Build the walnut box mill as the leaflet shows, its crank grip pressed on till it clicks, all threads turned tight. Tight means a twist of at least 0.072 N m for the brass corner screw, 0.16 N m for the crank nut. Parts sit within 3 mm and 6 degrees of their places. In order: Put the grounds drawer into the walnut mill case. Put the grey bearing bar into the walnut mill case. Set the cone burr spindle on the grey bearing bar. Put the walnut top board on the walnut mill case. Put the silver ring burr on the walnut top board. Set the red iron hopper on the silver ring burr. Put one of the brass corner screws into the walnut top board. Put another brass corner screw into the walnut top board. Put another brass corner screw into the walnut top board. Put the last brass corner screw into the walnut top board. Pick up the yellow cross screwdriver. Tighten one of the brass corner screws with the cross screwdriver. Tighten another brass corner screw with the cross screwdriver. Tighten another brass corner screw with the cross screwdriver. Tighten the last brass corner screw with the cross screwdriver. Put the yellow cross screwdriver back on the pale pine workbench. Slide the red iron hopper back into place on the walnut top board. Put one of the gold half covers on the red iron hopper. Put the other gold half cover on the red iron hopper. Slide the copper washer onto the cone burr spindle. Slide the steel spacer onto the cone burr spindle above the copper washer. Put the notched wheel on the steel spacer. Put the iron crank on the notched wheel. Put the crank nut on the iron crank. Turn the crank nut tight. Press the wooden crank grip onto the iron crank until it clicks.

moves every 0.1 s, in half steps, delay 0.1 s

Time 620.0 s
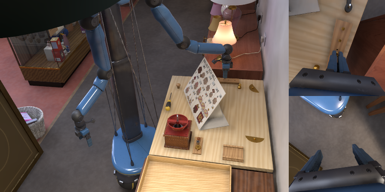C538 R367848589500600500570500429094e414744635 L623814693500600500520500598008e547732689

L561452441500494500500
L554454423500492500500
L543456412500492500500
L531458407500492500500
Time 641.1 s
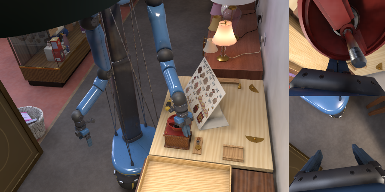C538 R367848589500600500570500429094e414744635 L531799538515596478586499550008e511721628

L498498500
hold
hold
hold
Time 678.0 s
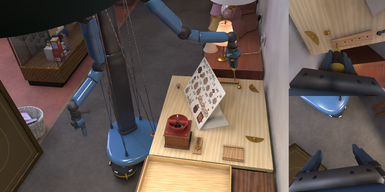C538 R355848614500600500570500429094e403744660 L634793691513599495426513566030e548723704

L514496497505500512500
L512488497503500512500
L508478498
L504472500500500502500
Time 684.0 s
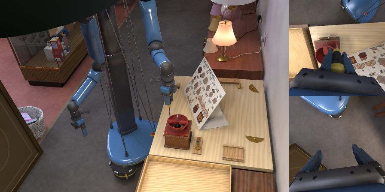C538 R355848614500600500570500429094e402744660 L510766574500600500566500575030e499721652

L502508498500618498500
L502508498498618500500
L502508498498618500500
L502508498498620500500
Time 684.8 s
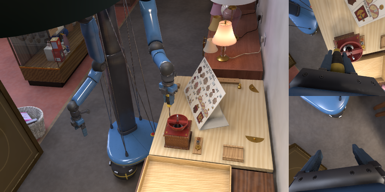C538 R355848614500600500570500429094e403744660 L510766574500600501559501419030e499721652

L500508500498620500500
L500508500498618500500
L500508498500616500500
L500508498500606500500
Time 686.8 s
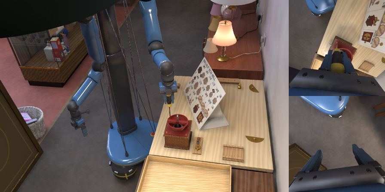C538 R355848614500600500570500429094e403744660 L510765574500600500597500523030e499721652

L500500500500382500500
L500500500500382500500
L500500500500382500500
L500500500500382500500
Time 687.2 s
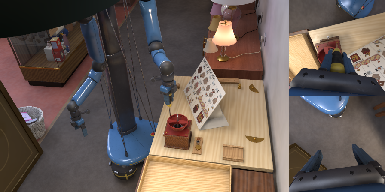C538 R355848614500600500570500429094e403744660 L510765574500600500542500591030e499721652

L500502502500382500500
L500502502500382500500
L498500500500384500500
L498500500500396500500
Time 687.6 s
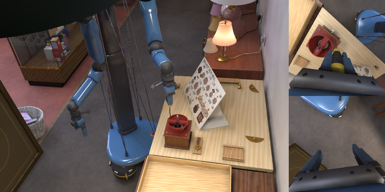C538 R355848614500600500570500429094e403744660 L510765574500600500456500590030e499721652

L500502500500412498500
L500508500500448498500
L500512500498482500500
hold
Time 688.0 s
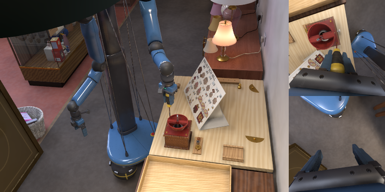C538 R355848614500600500570500429094e403744660 L510766574500600500423500564030e499721652

hold
hold
hold
L502508500500508500500
L500508500500538500500
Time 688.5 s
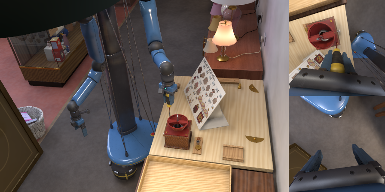C538 R355848614500600500570500429094e402744660 L510766574500600500423500564030e499721652

L500508500500574498500
L500508500500600498500
L502508500500614500500
L502508500500618500500
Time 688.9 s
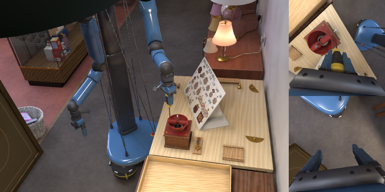C538 R355848614500600500570500429094e403744660 L510766574500600500472500596030e499721652

L502508500500620500500
L502508500500620498500
L502508500500620498500
L502508500498620500500
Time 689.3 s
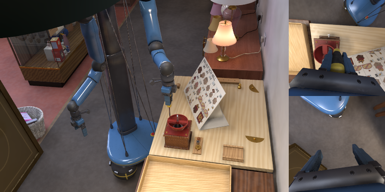C538 R355848614500600500570500429094e403744660 L510766574500600500557500582030e499721652

L502508498498620500500
L502508498500620500500
L500508498498620498500
L500508498498620500500
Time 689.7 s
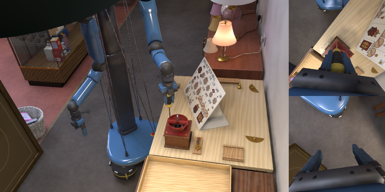C538 R355848614500600500570500429094e403744660 L510766574500600501600500507030e499721652

L500508498498620500500
L500508498498620500500
L500508498498620500500
L500508498498620500500
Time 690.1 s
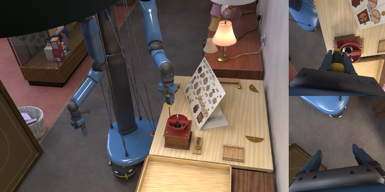C538 R355848614500600500570500429094e403744660 L510766574500600501568500426030e499721652

L500508498498620500500
L500508498500620500500
L500508500500618502500
L500508500498608502500
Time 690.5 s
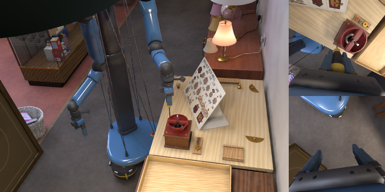C538 R355848614500600500570500429094e403744660 L510766574501600501485501401030e499721652

L500508500498590502500
L500502500500554500500
L498496500500514500500
L500494500500468500500
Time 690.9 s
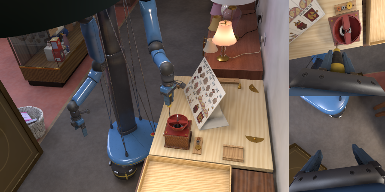C538 R355848614500600500570500429094e403744660 L510766574500600500437500422030e498721652

L500496500500430500500
L500500500500402500500
L500500502500388500500
L500500502500384500500
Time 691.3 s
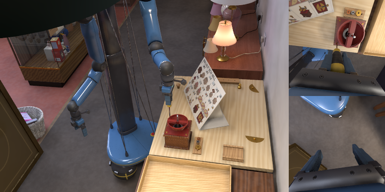C538 R355848614500600500570500429094e403744660 L510766574500600500490500400030e499721652

L500500500500382500500
L500502500500382500500
L500500500500384500500
L500500500500382500500
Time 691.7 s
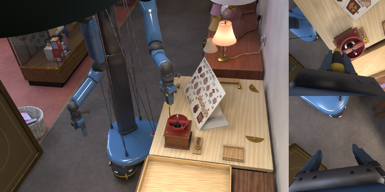C538 R355848614500600500570500429094e403744660 L510766574500600500572500430030e499721652

L500500500500382500500
L500502500500382500500
L500500500500382500500
L500500500500382500500
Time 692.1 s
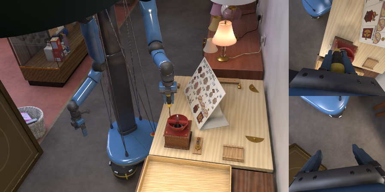C538 R355848614500600500570500429094e403744660 L510766574500600500599500513030e499721652

L500500502500384500500
L500502502500384500500
L500502500500382500500
L500500500498382500500
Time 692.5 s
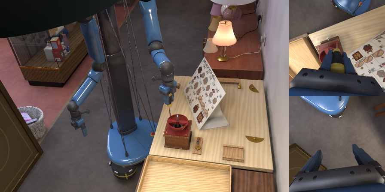C538 R355848614500600500570500429094e403744660 L510766574500600500553500585030e499721652

L500500500498382500500
L498502502500382500500
L500500500500384500500
L500500500500394500500
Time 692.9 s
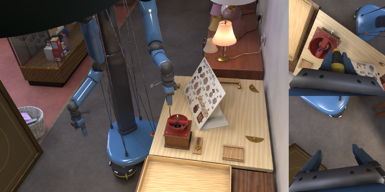C538 R355848614500600500570500429094e403744660 L510766574500600500466500594030e499721652

L500502500500412500500
L500506500500448500500
L500512500500488500500
L500510502500536500500
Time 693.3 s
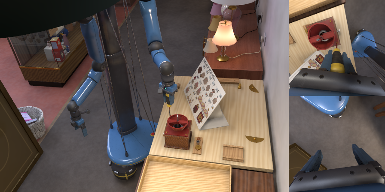C538 R355848614500600500570500429094e403744660 L510766574500600500423500564030e499721652

L500510502500574500500
L502510500500600500500
L502510500500614500500
L502508500500618498500
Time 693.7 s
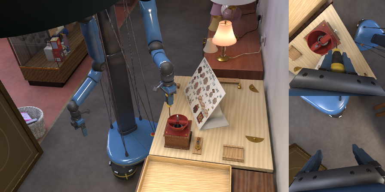C538 R355848614500600500570500429094e402744660 L510766574499600500472500596030e499721652

L500508500500618498500
L502508500500620498500
L502508500498620500500
L502508500498620500500
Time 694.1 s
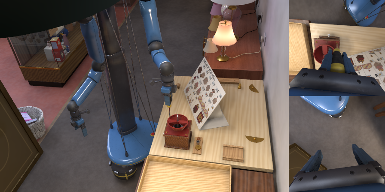C538 R355848614500600500570500429094e402744660 L510766574500600500557500582030e499721652

L502508498500620498500
L500508498500620498500
L500508498498620500500
L502508498498620500500
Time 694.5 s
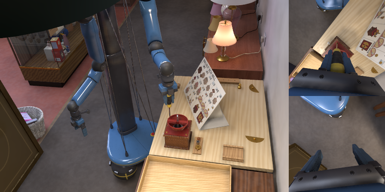C538 R355848614500600500570500429094e403744660 L510766574500600501600500506030e499721652

L502508498498620500500
L500508498498620500500
L500508498498618500500
L500508498498620500500
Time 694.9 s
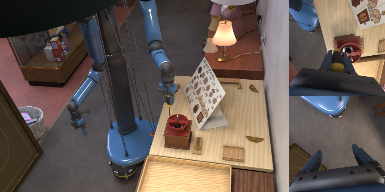C538 R355848614500600500570500429094e403744660 L510766574500600501567500426030e499721652

L500508500498620500500
L500508500498618500500
L500508500500618500500
L500508500500608500500
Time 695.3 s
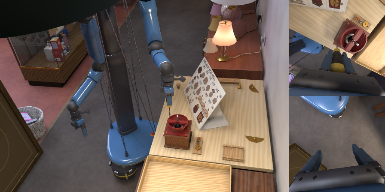C538 R355848614500600500570500429094e403744660 L510766574500600500485500401030e499721652

L500508500500590500500
L500502500500554500500
L500496500
hold
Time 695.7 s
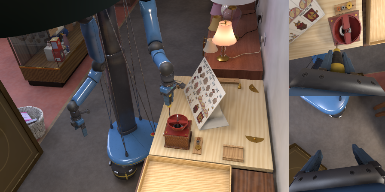C538 R355848614500600500570500429094e403744660 L510766574501600500436500423030e498721652

hold
hold
hold
hold
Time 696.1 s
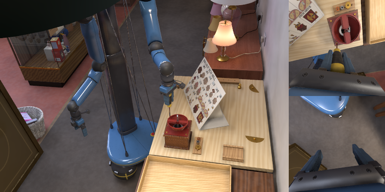C538 R355848614500600500570500429094e403744660 L510766574501600500436500423030e498721652

L500498500
hold
hold
hold
L500500502500462502500
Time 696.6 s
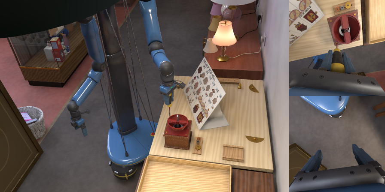C538 R355848614500600500570500429094e403744660 L510766574501600500436500423030e498721652

L500500502500424500500
L500502500500402500500
L500502500500390500500
L500500500500382500500
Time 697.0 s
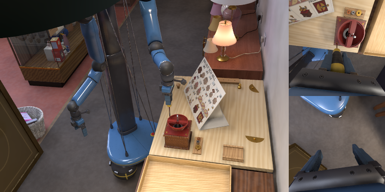C538 R355848614500600500570500429094e403744660 L510766574500600500490500401030e499721652

L500500500500382500500
L500500500500384500500
L500500500500384500500
L500500502500382500500
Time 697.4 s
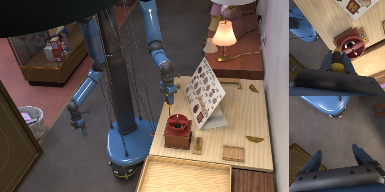C538 R355848614500600500570500429094e403744660 L510766574500600500571500430030e499721652

L500500502500382500500
L500502500500382500500
L500500500500382500500
L498500500500382500500
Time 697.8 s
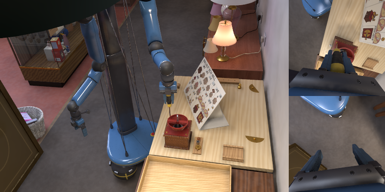C538 R355848614500600500570500429094e403744660 L510766574500600500599500512030e499721652

L498500500500382500500
L500500500500382500500
L500500502500384500500
L500502502500382500500
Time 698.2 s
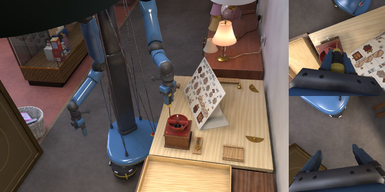C538 R355848614500600500570500429094e403744660 L510765574500600500552500585030e499721652

L500502500498382500500
L500500500498382500500
L500500500500384500500
L500500500500396500500
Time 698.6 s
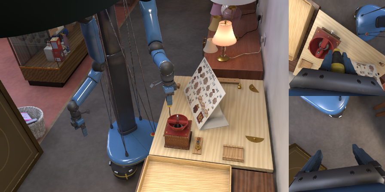C538 R355848614500600500570500429094e403744660 L510766574500600500466500594030e499721652

L500502500500412500500
L500508502500448500500
L500512502500488500500
L500510500500534500500
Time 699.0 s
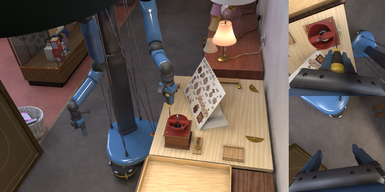C538 R355848614500600500570500429094e403744660 L510766574500600500424500565030e499721652

L500506500500574500500
L502508500500600500500
L502508500500612500500
L502508500500618498500
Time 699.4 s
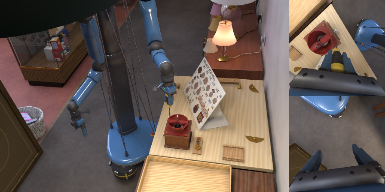C538 R355848614500600500570500429094e402744660 L510767574500600500471500596030e499721652

L500508500500620498500
L502508500500620498500
L502508500500620500500
L502508500500620500500
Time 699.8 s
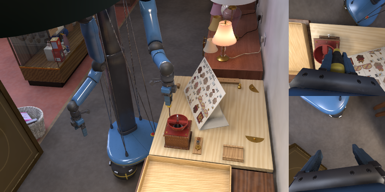C538 R355848614500600500570500429094e402744660 L510767574500600500557500582030e499721652

L502508500500620500500
L500508500498620498500
L500508500498620498500
L500508498500620500500
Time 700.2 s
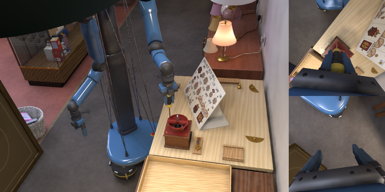C538 R355848614500600500570500429094e403744660 L510767575500600500600500507030e499721652

L502508498500620500500
L502508498500620500500
L500508500498620500500
L500508500498620500500
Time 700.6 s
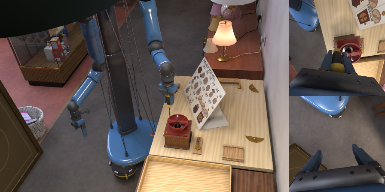C538 R355848614500600500570500429094e403744660 L510767574500600501568501426030e499721652

L500508500498620500500
L500508500500620500500
L500508498500618500500
L500508500500608500500
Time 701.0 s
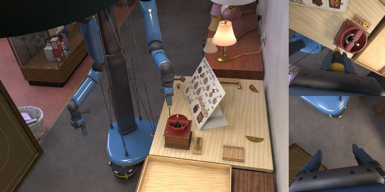C538 R355848614500600500570500429094e403744660 L510767574500600500485500401030e499721652

L500506500500590500500
L500502500500554500500
L500496500500514500500
L500494500500468500500
